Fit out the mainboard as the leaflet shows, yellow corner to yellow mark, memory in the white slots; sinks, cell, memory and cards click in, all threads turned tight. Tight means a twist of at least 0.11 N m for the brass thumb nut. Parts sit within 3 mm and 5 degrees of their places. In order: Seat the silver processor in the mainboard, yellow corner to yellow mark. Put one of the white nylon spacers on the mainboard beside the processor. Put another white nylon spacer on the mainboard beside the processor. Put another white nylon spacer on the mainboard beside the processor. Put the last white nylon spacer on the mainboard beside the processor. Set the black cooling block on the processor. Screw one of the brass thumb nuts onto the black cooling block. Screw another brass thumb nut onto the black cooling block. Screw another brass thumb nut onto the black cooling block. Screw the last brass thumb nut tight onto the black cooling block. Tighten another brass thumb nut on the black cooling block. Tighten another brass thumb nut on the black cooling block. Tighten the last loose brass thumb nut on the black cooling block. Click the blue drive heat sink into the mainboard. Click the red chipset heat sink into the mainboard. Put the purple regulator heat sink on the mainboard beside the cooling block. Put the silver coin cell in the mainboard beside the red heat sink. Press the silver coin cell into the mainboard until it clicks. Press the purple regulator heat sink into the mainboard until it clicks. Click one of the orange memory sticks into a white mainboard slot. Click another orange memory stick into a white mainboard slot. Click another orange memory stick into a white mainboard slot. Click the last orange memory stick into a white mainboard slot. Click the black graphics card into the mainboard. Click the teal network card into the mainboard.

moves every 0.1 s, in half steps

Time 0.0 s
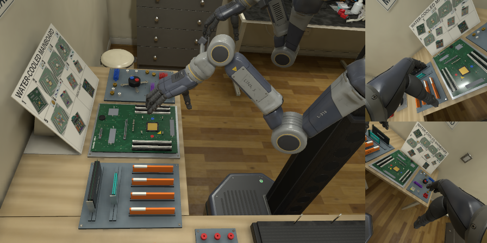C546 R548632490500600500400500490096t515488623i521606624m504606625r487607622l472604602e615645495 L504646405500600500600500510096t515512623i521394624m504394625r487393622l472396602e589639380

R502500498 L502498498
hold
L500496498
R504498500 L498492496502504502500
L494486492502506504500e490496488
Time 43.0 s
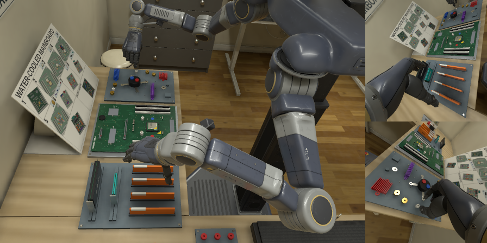C546 R464693520500600500490500401011t515528625i516565625m507543574r490540566l479539560e537651539 L496659357500600500576500435096t515512623i521394624m504394625r487393622l472396602e582638322

R502526504
R502516500
hold
hold
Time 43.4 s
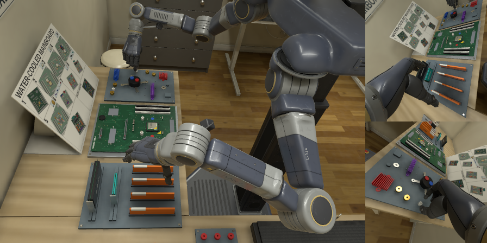C546 R464697521500600500490500400011t515528625i516565625m507543574r490540566l479539560e537652538 L496659357500600500576500435096t515512623i521394624m504394625r487393622l472396602e582638322

hold
R502500500
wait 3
R502510500
R502522500
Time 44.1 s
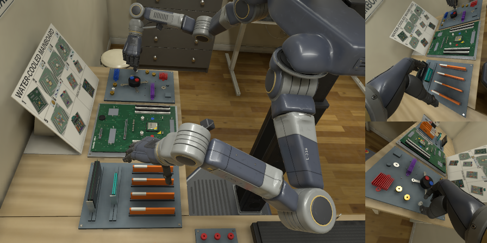C546 R464698521500600500490500400011t515528625i516565625m507543574r490540566l479539560e537652538 L496659357500600500576500435096t515512623i521394624m504394625r487393622l472396602e582638322

R504526500
R502520500
R502510500
hold
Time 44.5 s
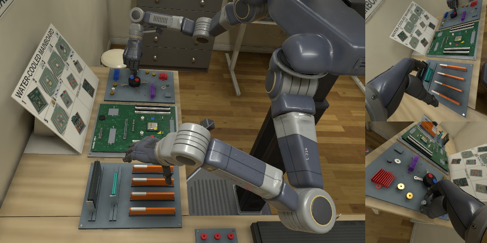C546 R464703521500600500490500400011t515528625i516565625m507543574r490540566l479539560e537653537 L496659357500600500576500435096t515512623i521394624m504394625r487393622l472396602e582638322

hold
Rt500505500i499498501
Rt500506500i499497501
Ri500496500
Rt500505500i501493500
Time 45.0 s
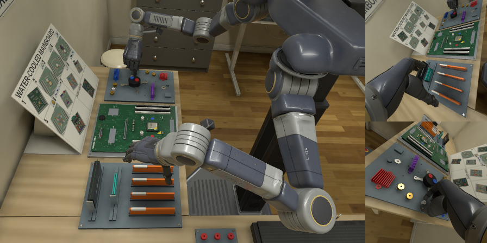C546 R464703521500600500490500400005t515533625i515562626m507543574r490540566l479539560e537653537 L496659357500600500576500435096t515512623i521394624m504394625r487393622l472396602e582638322

Rt500505500i501493500
Rt500505500i501494500
Rt501503499i501495498
Rt501507497i501492497m500500498r500500497l500500498
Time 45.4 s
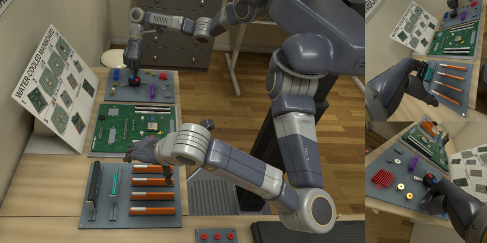C546 R464702521500600500490500400000t515535625i516558626m507543574r490540566l479539560e537653537 L496659357500600500576500435096t515512623i521394624m504394625r487393622l472396602e582638322

Rt501508497m500500497l501500497
Rt500510497i501492497m500500497r500500497
Rm500500497r500500497l501501497
Rt501509498m500500497r500500497
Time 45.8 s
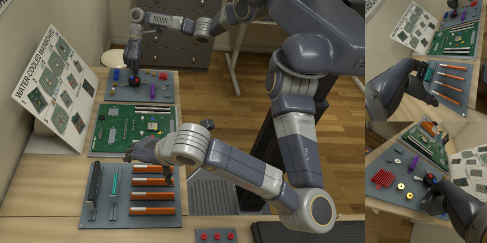C546 R464703521500600500490500400000t514536624i516558626m507543570r490540563l479539556e537653537 L496659357500600500576500435096t515512623i521394624m504394625r487393622l472396602e582638322

hold
R502498500m500500497r500500497l500500498
R502488500
R502474502m500500497r500501498l500501498
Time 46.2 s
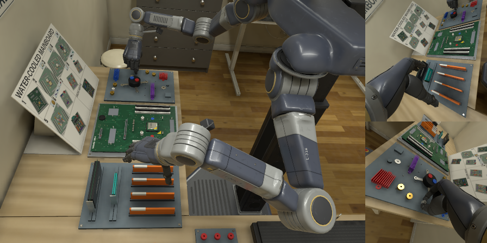C546 R464702521500600500490500400000t515536625i516558625m507543567r490540559l479540553e537653537 L496659357500600500576500435096t515512623i521394624m504394625r487393622l472396602e582638322

R502458502
R502448496
R509454480498496500500m500501499r500501499
R517468457498492500500
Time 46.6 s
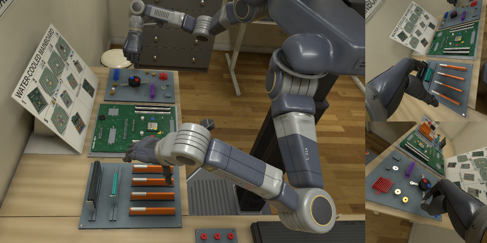C546 R464692519500600500491500400000t515536625i516558625m507544565r490541558l479541552e537652538 L496659357500600500576500435096t515512623i521394624m504394625r487393622l472396602e582638322

R528484431500486500500e510514492
R535494413500482500500
R539498405500480500500
R539498405500480500500
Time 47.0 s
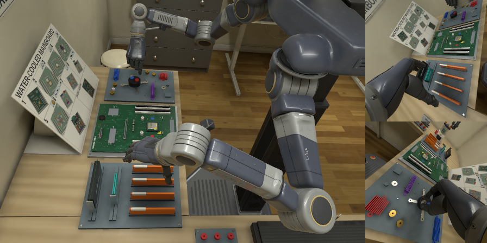C546 R471690501500600500504500400000t515536625i516558626m507544565r490542558l479541552e540657535 L496659357500600500576500435096t515512623i521394624m504394625r487393622l472396602e582638322

R539498405500480500500
R537498405500480500500
R539498405498480498500e491508478
R539498405498480498500
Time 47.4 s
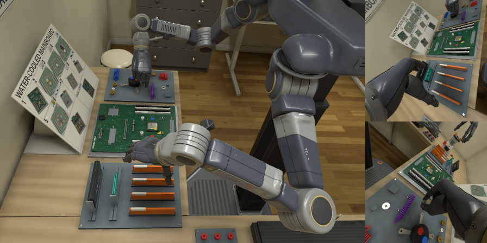C546 R479690480500600500519500402000t515536625i516558626m507544565r490542558l479541552e539660529 L496659357500600500576500435096t515512623i521394624m504394625r487393622l472396602e582638322

R539498407500480500500
R539498407500480500500
R537498405498480500500
R537498405498480500500
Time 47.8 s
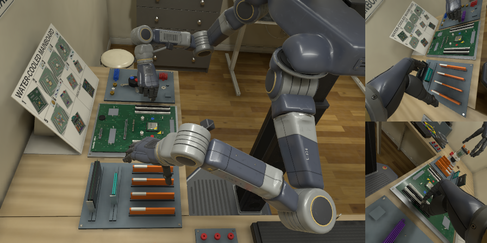C546 R488689459500600500534500406000t515536625i516558626m507545565r490542558l479541552e535662522 L496659357500600500576500435096t515512623i521394624m504394625r487393622l472396602e582638322

R539498407498480500500e467496469
R537498407498480500500e463492467
R537498407500482500500e461490459
R537500409500482500500t502509497i501492498e463488455
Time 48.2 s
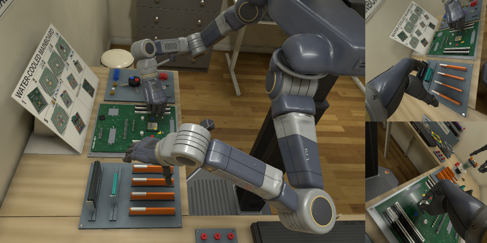C546 R496689438501600501548500412000t515536625i516558626m507545565r490542558l479541552e527660514 L496659357500600500576500435096t515512623i521394624m504394625r487393622l472396602e582638322

R532504425498484502500
R524510445498488500500
R513514472498494500500
R506514492
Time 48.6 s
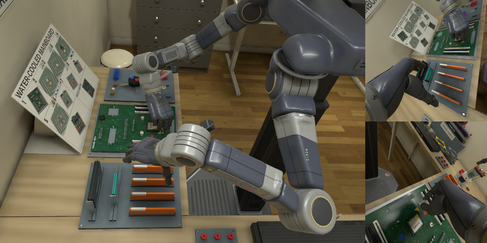C546 R501692424500600500556500417000t515537624i516559626m507544564r490542558l479541552e523659507 L496659357500600500576500435096t515512623i521394624m504394625r487393622l472396602e582638322

R502508502
hold
hold
hold
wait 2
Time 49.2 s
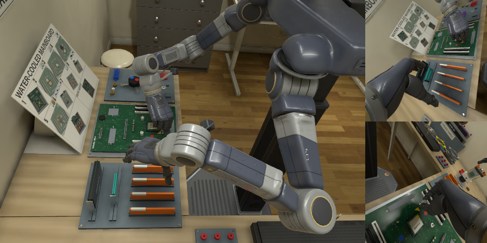C546 R501693425500600500556500417000t515537624i516559626m507544564r490542558l479541552e523659507 L496659357500600500576500435096t515512623i521394624m504394625r487393622l472396602e582638322

hold
R502506504
R500512504
R500516502
R502520502
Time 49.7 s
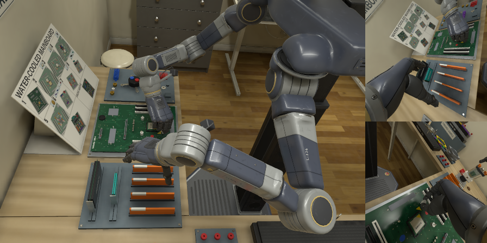C546 R501696425500600500556500417000t515537624i516559626m507544564r490542558l479541552e524660507 L496659357500600500576500435096t515512623i521394624m504394625r487393622l472396602e582638322

R502524502
R502524502
R502516502
hold
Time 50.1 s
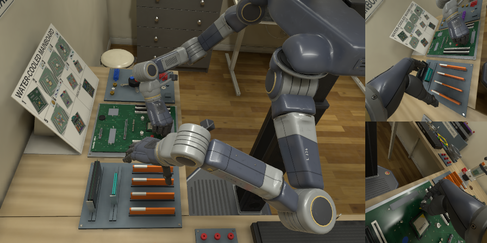C546 R501700425500600500556500417000t515537624i516558626m507544564r490542558l479541552e525661507 L496659357500600500576500435096t515512623i521394624m504394625r487393622l472396602e582638322

hold
Rt501504499i501495499
Rt500499500i500499500
Rt500499500i500502500
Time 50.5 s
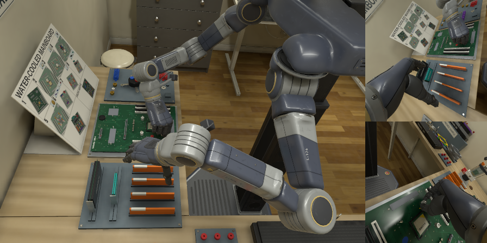C546 R501700425500600500556500417002t515535625i516558626m507544564r490542558l479541552e525661507 L496659357500600500576500435096t515512623i521394624m504394625r487393622l472396602e582638322

Rt500498500i499503500
Rt500497500i499505500
Rt500493500i499508500m500500502r500500502l500500502
Ri499508500m500501504r500499504l500499502
